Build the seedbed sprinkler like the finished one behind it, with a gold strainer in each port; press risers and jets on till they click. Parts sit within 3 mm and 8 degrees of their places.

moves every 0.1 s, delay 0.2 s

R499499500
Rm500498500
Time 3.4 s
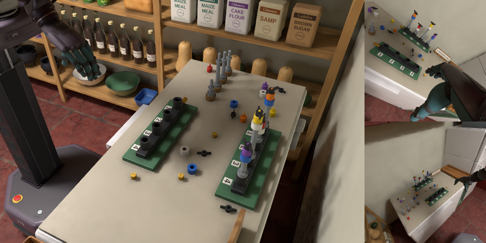C542 R430619440500600500588500452096t515488623i521606624m504606625r487607622l472604602e367498489

Ri498500500m500481499r500489501l500498501
Ri496500500m500456485r500458494l502476507
Ri495500500m502444462r502436467l506446496
Rm502458456r503448447l507438468
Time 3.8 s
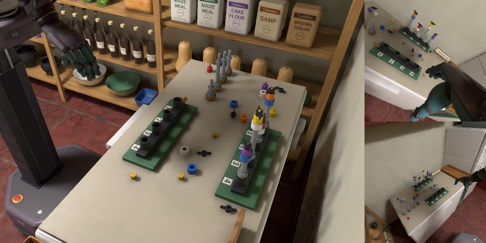C542 R430619440500600500588500452086t515488623i518605624m504573618r487578620l473590608e367498490

Ri498500500m502481468r502475456l504462454
Rl502488462
Rm500499494l500500484
Rt500501500i500499500m500500495r500501495l501500494
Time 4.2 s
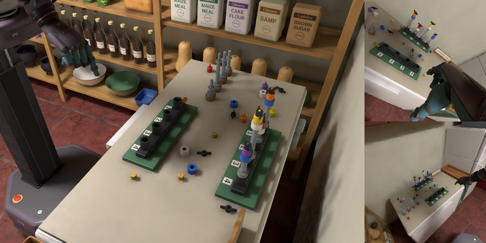C542 R430619440500600500588500452071t515488623i516605624m506543579r490539571l478539565e367498490

R503499512500498500500t500511501i499489501
R511497531500495499500t500514501i500488501
R518495549500492499500t500515501i500485501
R521494559499490499500t500513500i500487500
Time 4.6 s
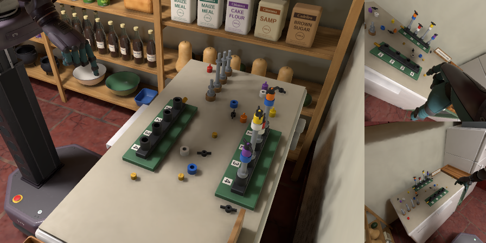C542 R433619445500600500589500454054t515499624i515594625m506543574r490540567l479539559e366498490

R523494562499489499500t500513500i500487500
R522494562500489499500t500513500i500488500
R523494561500489499500t500512500i500488500
R522494561500490499500t500510500i500488500e501498515
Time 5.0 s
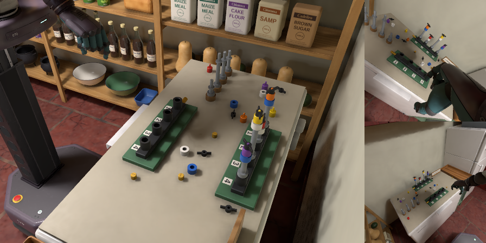C542 R439617463501600499593499464034t515513624i515580625m506543574r490540566l479539559e364497496

R522495558500490499500t500509500i500495500e504499517
R520495553500491499500t500503500i500495500e507500521
R518495546500492499500t500503500e507500523
R512496532500494499500t500502499i500496499e505500519
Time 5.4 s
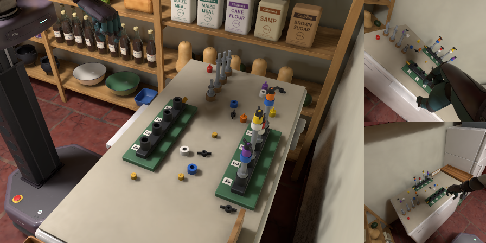C542 R447616482502600499597498475018t515524624i515570625m506543574r490540566l479539559e365496501

R506497518t501516496i502484496m500500498r500501498l500500499
R501498507t500504499i500495499m500501500r500500499l500501500
Rt501514496i501487496m500500498r500501498l500501498
Rt499493502i498509502m500500502r500500501l500500501
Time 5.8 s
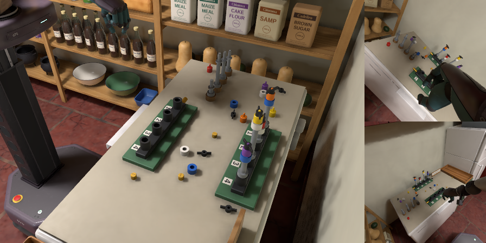C542 R450615490503600499598497480004t516532622i516559623m506544573r490540565l479539559e366496506

hold
hold
Rt500496501
hold
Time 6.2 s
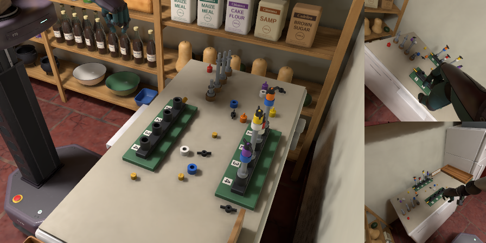C542 R450615490503600499598497480012t515527624i515566625m506543575r490540566l478539560e366496506

R498499499
R497499499
hold
hold
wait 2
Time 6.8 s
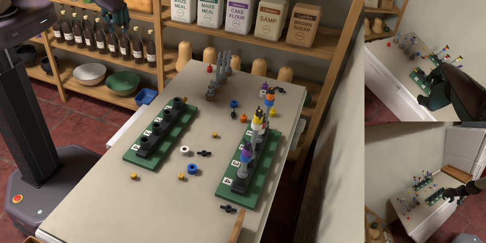C542 R450615490503600499598497480014t515526624i515567625m506543575r490540566l478539560e366496506

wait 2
Re501499495
Re502498491
R499500499e502497486
Re502497484
Re503496482
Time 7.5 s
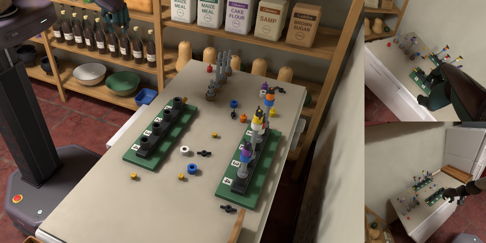C542 R450615490503600499598497480014t515526624i515567625m506543575r490540566l478539560e366496504

Re503496482
Re504495482
Re505495482
Re506495483
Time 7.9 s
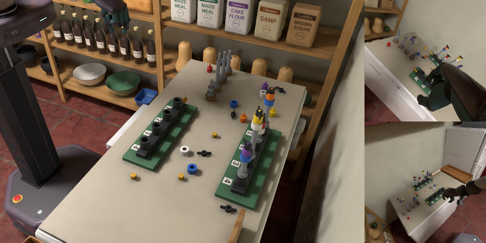C542 R450615490503600499598497480014t515526624i515567625m506543575r490540566l478539560e367494498

Re507494483
Re507494483
Re508494483
Re508495484
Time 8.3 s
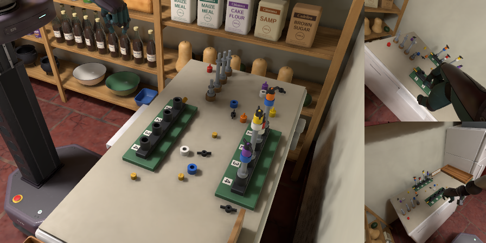C542 R450615490503600499598497480014t515526624i515567625m506543575r490540566l478539560e369492493

Re509495484
Re509495484
Re510495484
Re510495485
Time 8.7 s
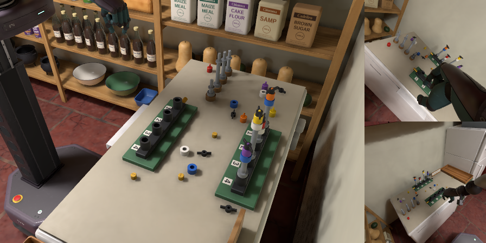C542 R450615490503600499598497480014t515526624i515567625m506543575r490540566l478539560e372491488

Re510495485
Re510496486
Re509496486
Re509497487
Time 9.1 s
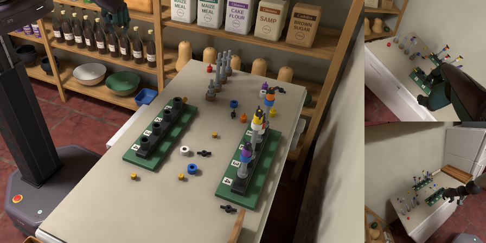C542 R450615490503600499598497480014t515526624i515567625m506543575r490540566l478539560e375489483

Re508497488
Re508497489
hold
Re507498491
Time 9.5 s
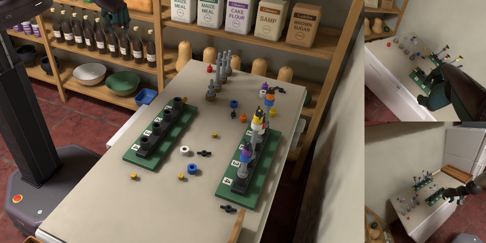C542 R450615490503600499598497480014t515526624i515567625m506543575r490540566l478539560e378488479

hold
Re506498492
R498499500
Re505498494
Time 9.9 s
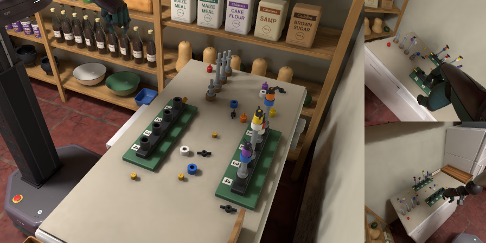C542 R450615490503600499598497480014t515526624i515567625m506543575r490540566l478539560e380488476

hold
hold
hold
hold
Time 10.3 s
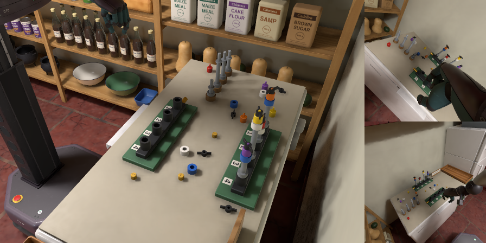C542 R450615490503600499598497480014t515526624i515567625m506543575r490540566l478539560e381487475

B501500500
B507502500
B519506500
B533510500
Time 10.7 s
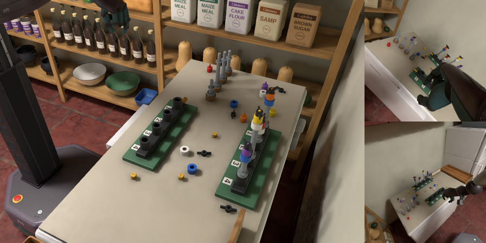C542 R451614490503600499598497480014t515526624i515567625m506543575r490540566l478539560e382487475

B545514500
B554516500
B559518500
B562519499
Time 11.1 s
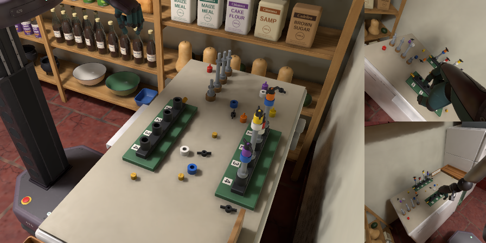C542 R468615486503600499598497480014t515526624i515567625m506543575r490540566l478539560e399487471

B561519499
B557517500
B550515500
B542512500
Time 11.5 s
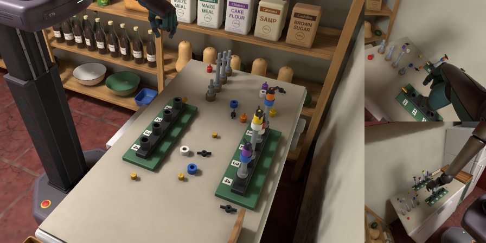C542 R497615480503600499598497480014t515526624i515567625m506543575r490540566l478539560e425487465

B531509500
B517505500
hold
hold
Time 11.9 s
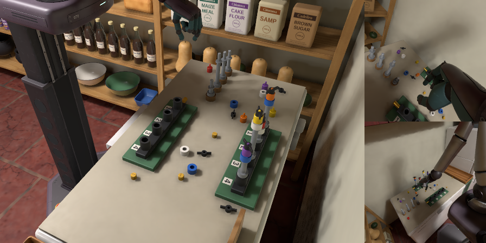C542 R508615478503600499598497480014t515526624i515567625m506543575r490540566l478539560e438487463

hold
hold
hold
hold
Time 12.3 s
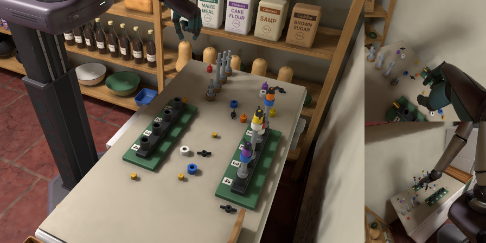C542 R507614478503600499598497480014t515526624i515567625m506543575r490540566l478539560e438487462

hold
hold
R495493491500502500500
R492488479500503500500
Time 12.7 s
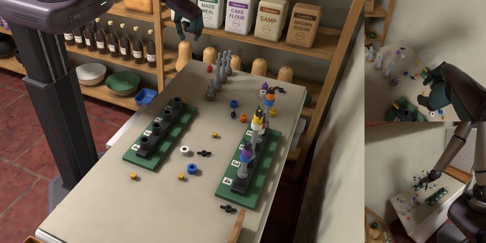C542 R507615478503600499598497480014t515526624i515567625m506543575r490540566l478539560e438487462

R486486461500506500500
R481489447500507500500
R477493437500508500500
R475498433500509500500
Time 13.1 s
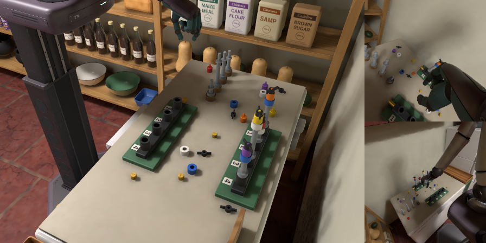C542 R503611465503600499596497474014t515526624i515567625m506543575r490540566l478539560e431484463

R475501432500509500500
R475504433500509500500
R476505433500509500500
R475507433500509500500
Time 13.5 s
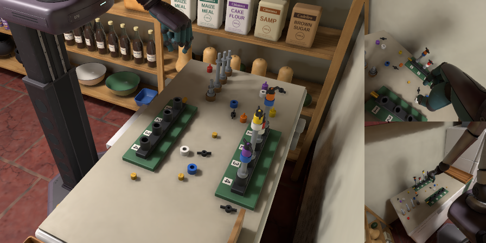C542 R497611446503600499594497465014t515526624i515567625m506543575r490540566l478539560e422485455

R475508434500509500500
R475510434499509500500
R476511434499509500500
R476513434499510500500
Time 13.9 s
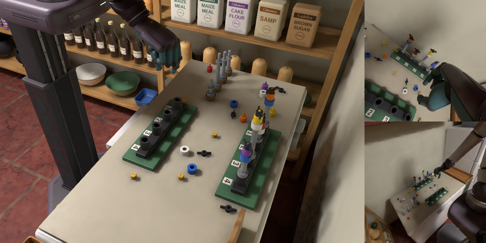C542 R489614424502600499590497456014t515526624i515567625m506543575r490540566l478539560e414490446

R476515435500510500500
R476516435500509500500
R476518436500509500500
R477519436499509500500
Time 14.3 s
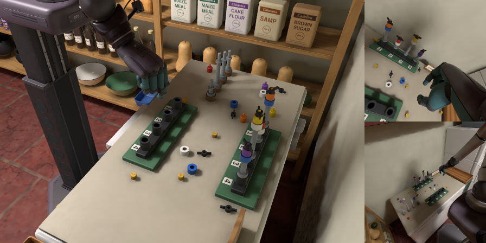C542 R481619400502600499584498446014t515526624i515567625m506543575r490540566l478539560e409496437

R477521437499509500500
R477522437499509500500
R477524438500509500500
R478526439500509500500
